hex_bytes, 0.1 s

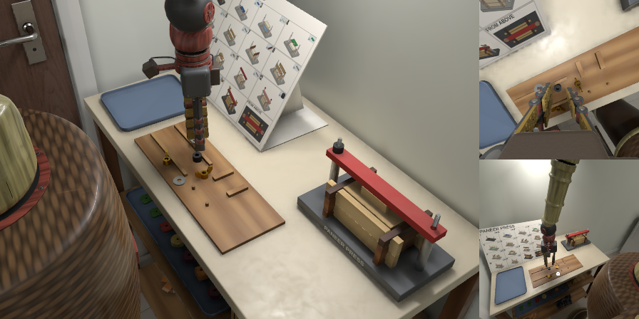R -84 657 830, 1 100 -1, 17 -1 -99, 31. Camera 732, 0 66 75, 100 0 0

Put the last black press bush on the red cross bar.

7FE7FB802800800800C4B
